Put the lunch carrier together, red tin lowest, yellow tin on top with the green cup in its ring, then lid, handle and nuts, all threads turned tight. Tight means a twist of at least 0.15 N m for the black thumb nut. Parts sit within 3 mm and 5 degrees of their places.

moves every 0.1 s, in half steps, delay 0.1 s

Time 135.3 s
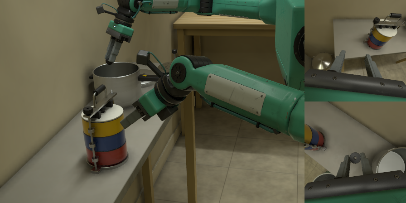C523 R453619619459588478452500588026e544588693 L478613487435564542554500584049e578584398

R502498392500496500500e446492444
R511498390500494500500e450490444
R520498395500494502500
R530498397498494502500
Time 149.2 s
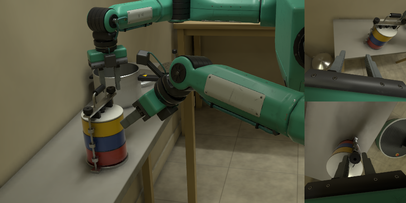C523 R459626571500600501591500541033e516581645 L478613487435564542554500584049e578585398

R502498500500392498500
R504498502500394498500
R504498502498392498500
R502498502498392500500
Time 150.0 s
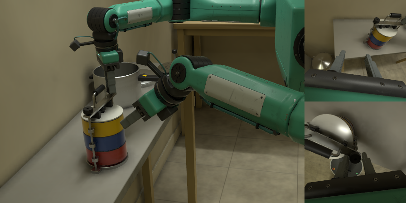C523 R459626571500600500452500588033e516581645 L478613487435564542554500584049e578585398

R502498502500392498500
R502498502500392498500
R502498502498394498500
R504498502498394500500
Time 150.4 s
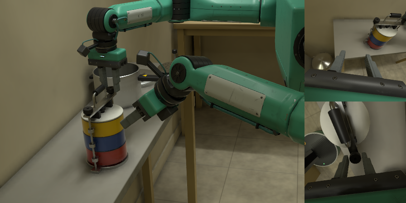C523 R459626571501600500404500529033e516581645 L478613487435564542554500584049e578585398

R504498502500394500500
R502498502500392500500
R502498500500392498500
R502498500500392498500
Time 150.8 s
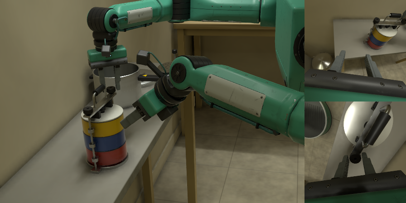C523 R459626571500600501411500454033e516581645 L478613487435564542554500584049e578585398

R504498502500396498500
R504498502498414500500
R504498502498442500489
R502498502500488500500
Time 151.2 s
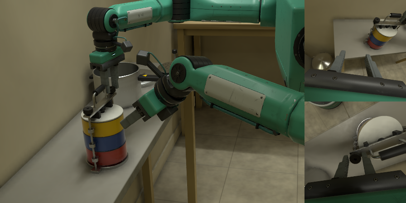C523 R459626571500600500451500413033e516581645 L478613487435564542554500584049e578585398

R502498502500532500500
R502498502500570500500
R502498502500596502500
R502498502502606502494
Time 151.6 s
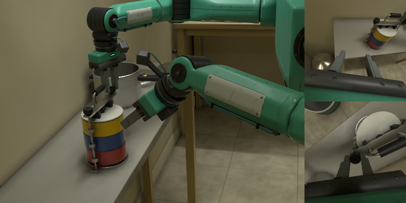C523 R459626571500600500422500438026e516581645 L478613487435564542554500584049e578585398

R502498502502608500500
R502498502500608502500
R502498502500608502500
R502498502500606502500
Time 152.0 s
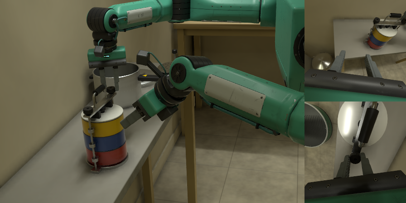C523 R459626571501600500401500511026e516581645 L478613487435564542554500584049e578585398

R504498502500608502500
R504498502502608502500
R504498502502608502500
R504498502502608502500
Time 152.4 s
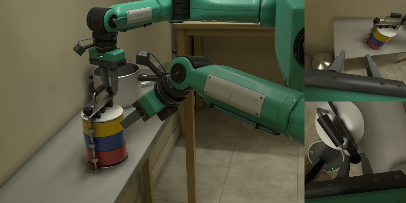C523 R459626571501600500429500571026e516581645 L478613487435564542554500584049e578585398

R504498502500608502500
R504498502500606502500
R504498502502606500500
R504498502502608500500
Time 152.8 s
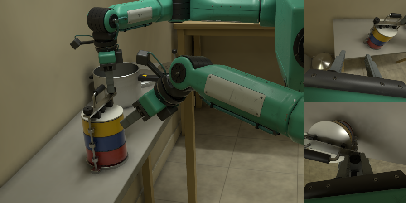C523 R459626571500600500509500600026e516581645 L478613487435564542554500584049e578585398

R504498502502608502500
R502498502502608502500
R502498502500608500500e498510494
R502498500500608500500
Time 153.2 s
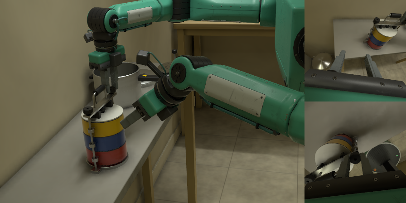C523 R459626571500600501570499572026e516580645 L478613487435564542554500584049e578585398

R502498500500604502500
R502498500500586502500
R502498500500562502500
R502498500500534502500
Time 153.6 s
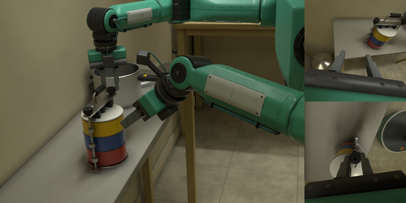C523 R459626571501600501600499508026e516581645 L478613487435564542554500584049e578585398

hold
hold
hold
R502498500500478500510
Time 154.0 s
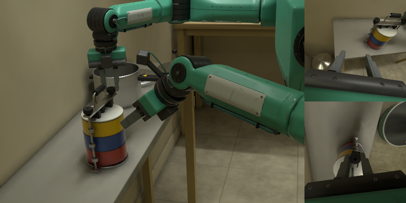C523 R459626571500600501600500503026e516581645 L478613487435564542554500584049e578585398

R502498500498454500507
R502498500498424500500
R504498502500404500500
R504498504500394500500
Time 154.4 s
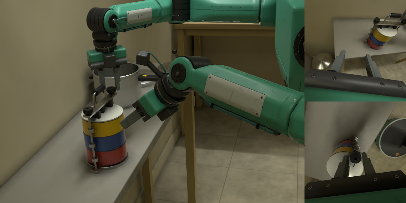C523 R459626571500600500591499541033e516581645 L478613487435564542554500584049e578585398

R502498502500392500500
R502500502500392498500
R502498502500394498500
R504498502498394500500
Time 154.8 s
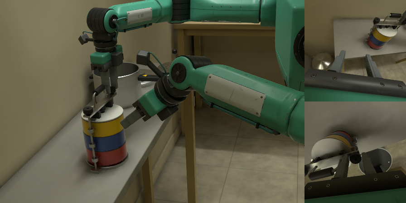C523 R459627571501600501536499593033e516581644 L478613487435564542554500584049e578585398

R504498502498392500500
R504498502500392500500
R502498502500394498500
R502498502500392498500
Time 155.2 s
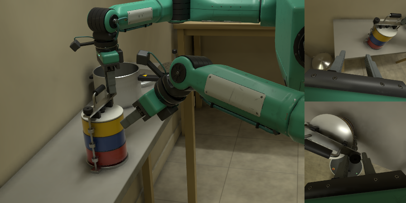C523 R459626571500600501461499592033e516581645 L478613487435564542554500584049e578585398

R502498502498392498500
R502498502498392500500
R502498502498392500500
R504498502500394500500
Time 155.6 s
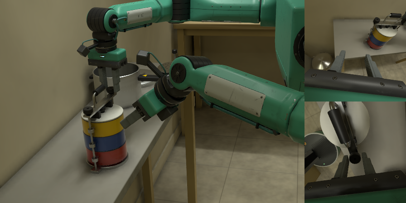C523 R459626571500600500404500529033e516581645 L478613487435564542554500584049e578585398

R504498500500394498500
R502498500500392498500
R502498502500392500500
R504498502500394500500
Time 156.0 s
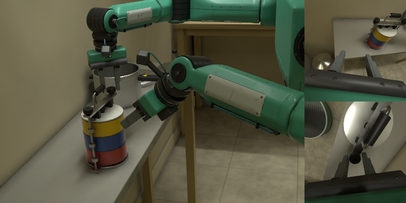C523 R459626571500600501407501462033e516581644 L478613487435564542554500584049e578585398

R504498502500396498500
R502498502498414498500
R502498502498440500489
R502498502500486500500
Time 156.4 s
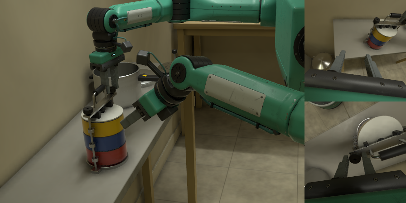C523 R459626571500600500454500411026e516581645 L478613487435564542554500584049e578585398

R504498502500532500500
R504498502500572502500
R502498502500596502494
R502498502500606502500
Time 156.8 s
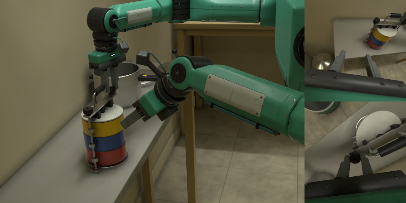C523 R459626571500600500428500430026e516581645 L478613487435564542554500584049e578585398

R502498500500608502500
R502498500500608502500
R502498500500608502500
R502498500500606502500
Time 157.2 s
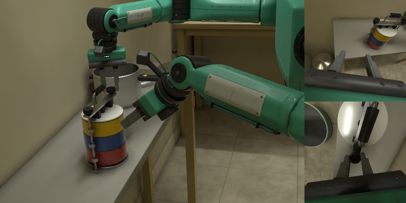C523 R459626571501600500400501501026e516581645 L478613487435564542554500584049e578585398

R502498502500606502500
R502498502502606502500
R502498502502608502500
R502498502502610502500
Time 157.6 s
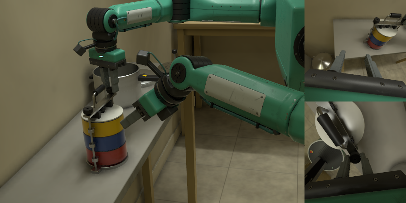C523 R459626571501600500429501570026e516581645 L478613487435564542554500584049e578585398

R502498502502608504500
R502498502502608504500
R502498502502606502500
R502498502500608500500
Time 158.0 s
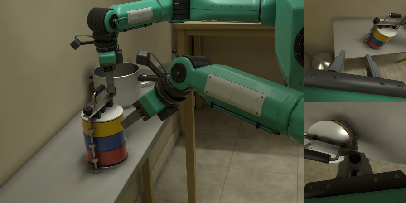C523 R459627571500600500499500600026e516581645 L478613487435564542554500584049e578585398

R502498502500608502500
R502498502502608502500
R502498502502608502500
R502498502500608500500
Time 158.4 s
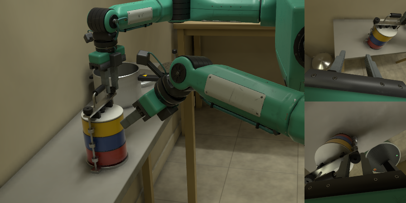C523 R459627571500600501576500565026e516581645 L478613487435564542554500584049e578585398

R502498502500604500500
R502498502500586502500
R502498502500562502500
R502498502500534502500
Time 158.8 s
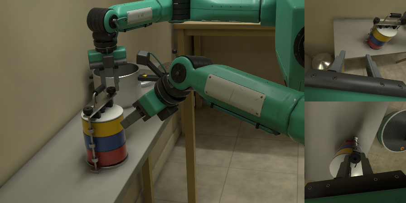C523 R459627571500600500599500513026e516581645 L478613487435564542554500584049e578585398

hold
R502498502500502500500
hold
hold
R502498502500478500510
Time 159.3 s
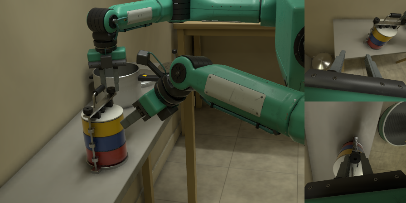C523 R459627571501600500600499503026e516581645 L478613487435564542554500584049e578585398

R502498502500454500507
R504498502500426500500
R504498502500406500500
R504498502500394500500
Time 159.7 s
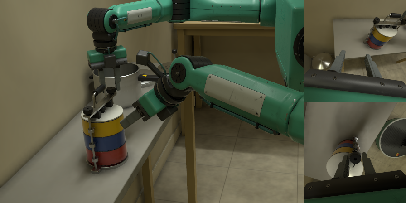C523 R459627571500600501587500549033e516581645 L478613487435564542554500584049e578585398

R502498502500392498500
R502498502500392498500
R502498500498392500500
R504498500498392500500
